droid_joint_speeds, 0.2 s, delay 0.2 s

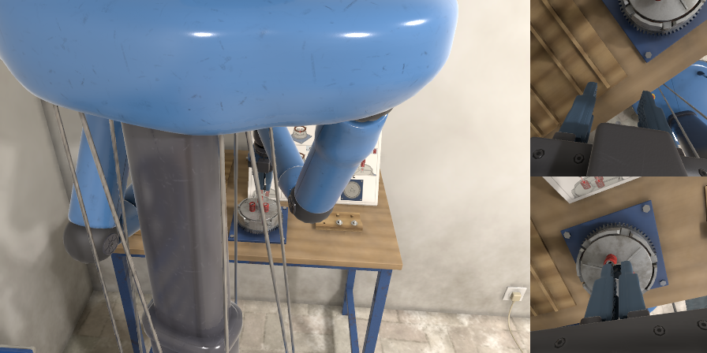R joints -41 19 85 0 -99 -151, 449 106 133, 7 5 -100, 22 -98 -3, 9. L joints 0 -37 138 0 -80 -29, 286 215 144, 34 0 -94, -45 -88 -17, 50. Torso joints 830. Base. Camera -590 -348 920, 76 33 -56, 41 -91 1

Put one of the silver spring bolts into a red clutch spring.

[-0.02, 0.07, -0.17, 0.00, 0.01, -0.19, 1.00, 0.01, 0.00, 0.00, 0.00, 0.00, -0.01, 0.47, 0.000, 0.000, 0.000, 0.00]
